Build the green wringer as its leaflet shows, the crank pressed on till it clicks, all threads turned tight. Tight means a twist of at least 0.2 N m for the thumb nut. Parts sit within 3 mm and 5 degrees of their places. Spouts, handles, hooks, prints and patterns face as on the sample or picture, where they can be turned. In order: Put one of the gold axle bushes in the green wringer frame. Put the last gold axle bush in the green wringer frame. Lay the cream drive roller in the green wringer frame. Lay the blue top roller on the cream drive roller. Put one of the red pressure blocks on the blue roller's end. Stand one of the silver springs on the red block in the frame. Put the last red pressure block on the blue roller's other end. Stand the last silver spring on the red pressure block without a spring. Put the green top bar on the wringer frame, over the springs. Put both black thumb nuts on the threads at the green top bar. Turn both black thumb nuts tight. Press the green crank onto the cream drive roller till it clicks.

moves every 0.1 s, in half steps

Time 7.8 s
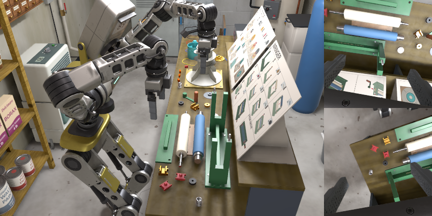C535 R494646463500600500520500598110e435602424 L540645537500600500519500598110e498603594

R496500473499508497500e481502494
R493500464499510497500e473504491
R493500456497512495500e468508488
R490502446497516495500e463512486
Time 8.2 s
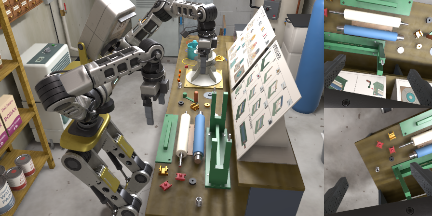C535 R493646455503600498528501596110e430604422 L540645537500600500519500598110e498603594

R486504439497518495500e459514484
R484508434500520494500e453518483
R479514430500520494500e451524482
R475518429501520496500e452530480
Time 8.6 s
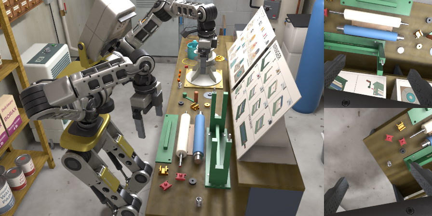C535 R490648442507600498541499591110e420608418 L540645537500600500519500598110e498603594

R473524428501520496500e452536478
R472532432503518497500e454542479
R472540438505516497500e456548479
R472548444507516498500e461554479
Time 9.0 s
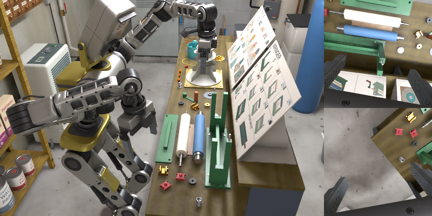C535 R483656426510600500554494584110e410617413 L540645537500600500519500598110e498603594

R475554454509514499500e467558479
R480560464508508501500e478562478
R487566475508504502500
R492570485510502503500e495562482
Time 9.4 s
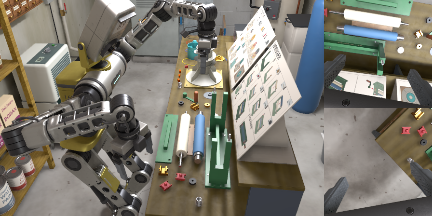C535 R479667419510599506558489580110e404631409 L540645537500600500519500598110e498603594

R499568496510498503500e504562482
R506568506508494502500e514562483
R514566515505490504500e522558484
R518560523503486503500e532554485
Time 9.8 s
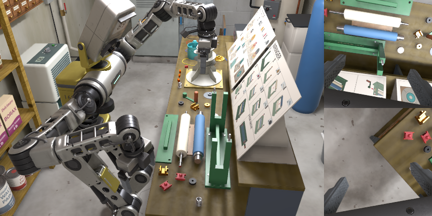C535 R481683421507599513554485583110e407644405 L540645537500600500519500598110e498603594

R520554528501484503500e536546487
R523548533499482502500
R524542535499482504500
R527536534497482503500e546528496 Le500500500
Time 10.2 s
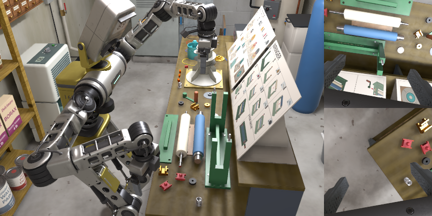C535 R486694428503599513543487589110e415653403 L540645537500600500519500598110e498603594

R525532533493480502500e544518495
R525524533492480499500e543512497
R522522530493482502500e540508499
R520516523492484499500e536500499
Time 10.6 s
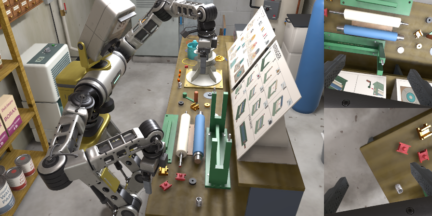C535 R491698433501600508532492594110e424656403 L540645537500600500519500598110e498602594

R517512520492484499500e532496500
R513510517492486499500
R510508514494490500500
R507506511494492500500
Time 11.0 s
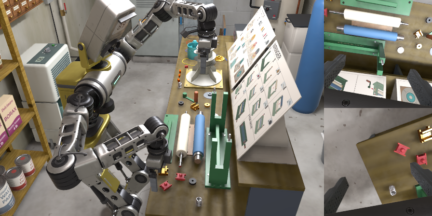C535 R494701437500600502522498598110e430656403 L540645537500600500519500598110e498603594

R506504506496494501500e513494500
R503502503
R501500503
R499500502500500500500
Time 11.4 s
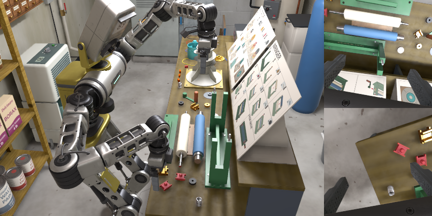C535 R495701438500600500519500598110e432656403 L540645537500600500519500598110e498603594

hold
hold
R501508511499498502460 L501510511500494500460
R501518528500496506460 L505522525502484501460
R503534554501494511460 L508544547504470501460
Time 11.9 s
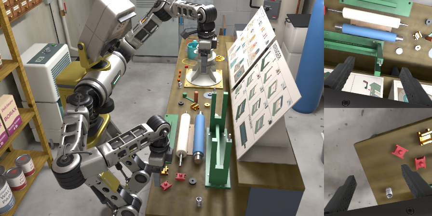C535 R495703441498600500518500598070e435656403 L540647539500600501513499599070e498603597

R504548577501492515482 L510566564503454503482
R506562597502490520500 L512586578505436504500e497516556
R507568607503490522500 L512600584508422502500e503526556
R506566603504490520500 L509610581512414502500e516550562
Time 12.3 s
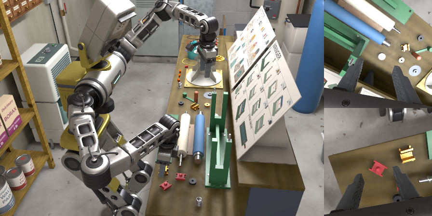C535 R496715461484599501511501599052e453663410 L543665555497600504469495595052e499607608

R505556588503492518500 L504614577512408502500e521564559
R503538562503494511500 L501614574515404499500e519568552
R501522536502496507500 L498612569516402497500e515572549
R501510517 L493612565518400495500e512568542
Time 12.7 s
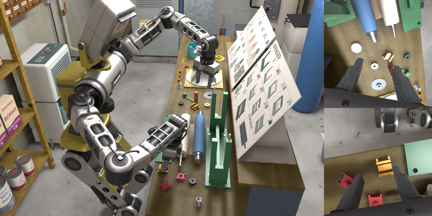C535 R497724475474597501506500600052e466669418 L543689571492599511415488551052e503622620

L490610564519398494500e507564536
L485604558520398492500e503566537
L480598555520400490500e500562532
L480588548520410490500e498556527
